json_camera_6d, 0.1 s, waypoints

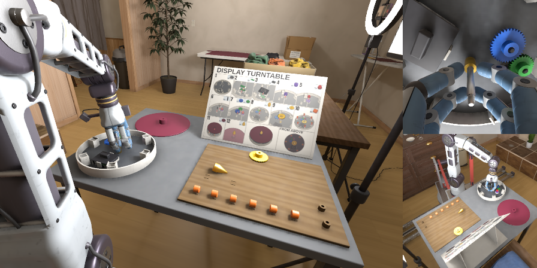R -265 37 682, 9 85 52, -27 -48 84, 15, tips 19 -14 147, 18 17 147, -18 7 146, -18 -9 146. Base. Camera 1168, 5 -88 -48
{"arm": {"position": [-0.265, 0.037, 0.682], "rotation": [-0.959, 0.217, -0.184, -0.269, -0.478, 0.836], "gripper": 0.015, "thumb": [0.019, -0.014, 0.147], "index": [0.018, 0.017, 0.147], "middle": [-0.018, 0.007, 0.146], "ring": [-0.018, -0.009, 0.146]}, "base": [0.000, 0.000, 0.000]}

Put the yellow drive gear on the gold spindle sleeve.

{"arm": {"position": [-0.249, -0.007, 0.658], "rotation": [-0.959, 0.217, -0.184, -0.269, -0.479, 0.836], "gripper": 0.034, "thumb": [0.019, -0.025, 0.147], "index": [0.018, 0.028, 0.147], "middle": [-0.018, 0.024, 0.147], "ring": [-0.018, -0.023, 0.147]}, "base": [0.000, 0.000, 0.000]}
